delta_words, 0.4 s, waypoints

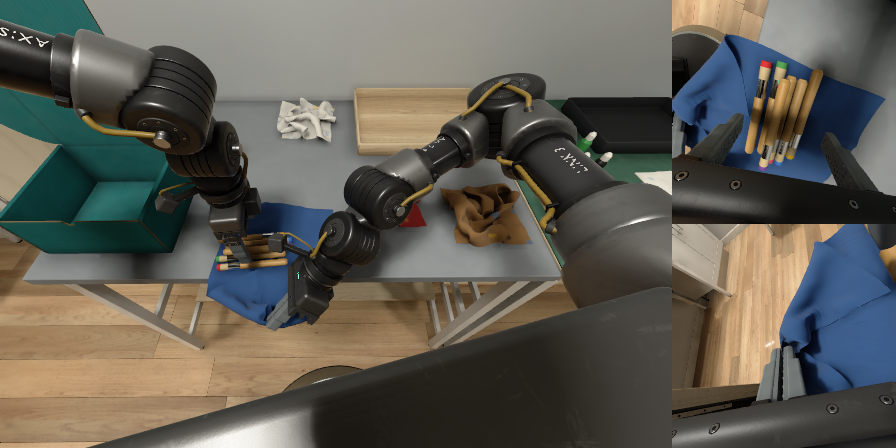R -109 507 145, -63 67 -40, -15 41 90, 2. L -173 453 292, 0 100 0, -12 0 99, 92. Base. Head -14 55. Camera 514, 0 82 57, 100 0 0

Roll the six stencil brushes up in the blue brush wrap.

R down 10 away 3 tipaway 0 open 1 L right 1 down 30 near 4 cw 1
